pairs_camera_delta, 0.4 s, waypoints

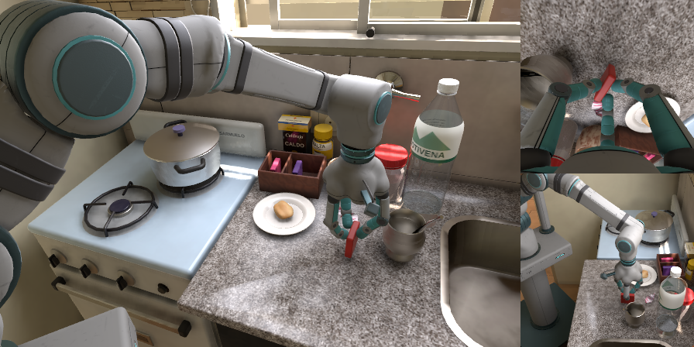R 189 114 744, 9 81 58, -88 -21 42, 18, tips 0 -21 179, 15 10 179, -15 10 179. Camera 608, -9 -81 -58

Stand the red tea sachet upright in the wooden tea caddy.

position x=-10 y=-64 z=-29 rotation rx=-0.3 ry=-1.1 rz=-0.8 grip=-16 thumb thumb_x=+0 thumb_y=+5 thumb_z=-2 index index_x=-2 index_y=-3 index_z=-2 middle middle_x=+3 middle_y=-3 middle_z=-1
